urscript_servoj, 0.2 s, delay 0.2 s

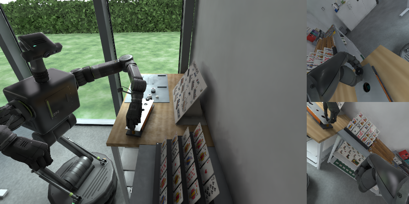R joints 120 94 -79 137 -83 80 -152, 344 -307 166, -1 0 -100, 94 33 0, 0, tips 21 44 80, 17 48 125, 6 43 74, -10 40 66, -22 39 59. L joints 111 39 -102 96 119 -54 -35, 501 69 70, 0 1 -100, -11 99 1, 19, tips 15 -29 124, 23 -64 125, 6 -64 125, -10 -42 56, -22 -42 51. Torso joints 185. Base. Camera 838 -506 654, -29 78 -55, 94 33 -3
servoj([2.1006, 1.6328, -1.3746, 2.3994, -1.4497, 1.3890, -2.6590]) # right
rq_move(255) # right
set_thumb([0.021, 0.044, 0.080]) # right
set_index([0.017, 0.048, 0.125]) # right
set_middle([0.006, 0.043, 0.074]) # right
set_ring([-0.010, 0.040, 0.066]) # right
set_little([-0.022, 0.039, 0.059]) # right
servoj([1.9420, 0.6724, -1.7726, 1.6724, 2.0818, -0.9367, -0.6150]) # left
rq_move(204) # left
set_thumb([0.015, -0.029, 0.124]) # left
set_index([0.023, -0.064, 0.125]) # left
set_middle([0.006, -0.064, 0.125]) # left
set_ring([-0.010, -0.042, 0.056]) # left
set_little([-0.022, -0.042, 0.051]) # left
set_torso([0.185])
set_base([0.000, 0.000, 0.0000])

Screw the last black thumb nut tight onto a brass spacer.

servoj([2.1093, 1.6329, -1.3655, 2.3983, -1.4398, 1.3981, -2.6588]) # right
set_middle([0.006, 0.043, 0.075]) # right
servoj([1.8348, 0.4292, -1.6388, 1.2569, 2.3061, -1.5376, -1.5176]) # left
rq_move(244) # left
set_thumb([0.017, -0.055, 0.114]) # left
set_index([0.022, -0.053, 0.121]) # left
set_middle([0.006, -0.051, 0.120]) # left
set_ring([-0.010, -0.043, 0.056]) # left
set_little([-0.021, -0.042, 0.051]) # left
set_torso([0.183])
set_base([0.000, 0.000, 0.0002])
